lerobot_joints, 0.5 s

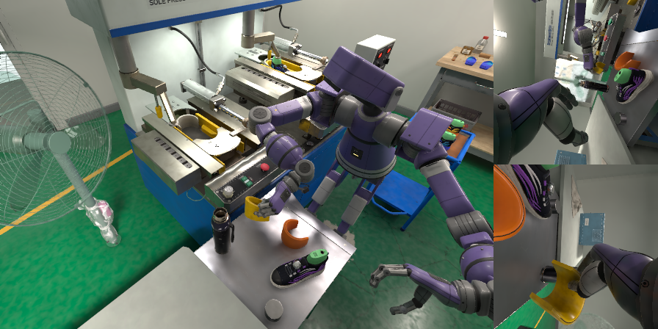R joints 110 31 -99 114 14 -90 38, 584 -104 142, 51 -63 -59, 82 57 9, 0, tips 18 40 123, 16 58 124, 6 45 62, -10 43 56. L joints 80 53 -20 65 119 -82 -108, 606 333 250, 66 -38 -64, 17 92 -36, 57, tips 15 -11 124, 21 -83 125, 4 -83 125, -12 -84 122. Torso joints 426. Camera 1021 241 887, -53 -50 -68, -71 71 3
{"right_j1.pos": 109.6, "right_j2.pos": 30.9, "right_j3.pos": -99.0, "right_j4.pos": 113.6, "right_j5.pos": 14.5, "right_j6.pos": -89.9, "right_j7.pos": 37.8, "right_grip.pos": 0, "right_thumb_x.pos": 17.9, "right_thumb_y.pos": 39.8, "right_thumb_z.pos": 122.9, "right_index_x.pos": 15.9, "right_index_y.pos": 58.3, "right_index_z.pos": 124.1, "right_middle_x.pos": 6.5, "right_middle_y.pos": 45.2, "right_middle_z.pos": 62.4, "right_ring_x.pos": -10.1, "right_ring_y.pos": 43.4, "right_ring_z.pos": 56.0, "left_j1.pos": 80.2, "left_j2.pos": 53.1, "left_j3.pos": -20.5, "left_j4.pos": 64.6, "left_j5.pos": 119.0, "left_j6.pos": -81.6, "left_j7.pos": -108.2, "left_grip.pos": 60, "left_thumb_x.pos": 14.7, "left_thumb_y.pos": -10.6, "left_thumb_z.pos": 124.3, "left_index_x.pos": 21.0, "left_index_y.pos": -82.7, "left_index_z.pos": 125.0, "left_middle_x.pos": 4.4, "left_middle_y.pos": -83.2, "left_middle_z.pos": 125.2, "left_ring_x.pos": -12.4, "left_ring_y.pos": -83.5, "left_ring_z.pos": 121.6, "t1.pos": 425.8}

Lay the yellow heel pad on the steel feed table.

{"right_j1.pos": 103.3, "right_j2.pos": 28.8, "right_j3.pos": -103.8, "right_j4.pos": 107.3, "right_j5.pos": 8.4, "right_j6.pos": -77.8, "right_j7.pos": 37.5, "right_grip.pos": 0, "right_thumb_x.pos": 17.9, "right_thumb_y.pos": 71.8, "right_thumb_z.pos": 104.9, "right_index_x.pos": 22.5, "right_index_y.pos": 26.7, "right_index_z.pos": 106.6, "right_middle_x.pos": 6.4, "right_middle_y.pos": 44.7, "right_middle_z.pos": 62.7, "right_ring_x.pos": -10.1, "right_ring_y.pos": 43.0, "right_ring_z.pos": 56.0, "left_j1.pos": 80.1, "left_j2.pos": 53.1, "left_j3.pos": -20.5, "left_j4.pos": 64.5, "left_j5.pos": 119.1, "left_j6.pos": -81.6, "left_j7.pos": -108.3, "left_grip.pos": 60, "left_thumb_x.pos": 14.8, "left_thumb_y.pos": -10.8, "left_thumb_z.pos": 124.2, "left_index_x.pos": 20.7, "left_index_y.pos": -82.7, "left_index_z.pos": 124.9, "left_middle_x.pos": 4.4, "left_middle_y.pos": -83.3, "left_middle_z.pos": 125.2, "left_ring_x.pos": -12.4, "left_ring_y.pos": -83.1, "left_ring_z.pos": 121.6, "t1.pos": 426.4}
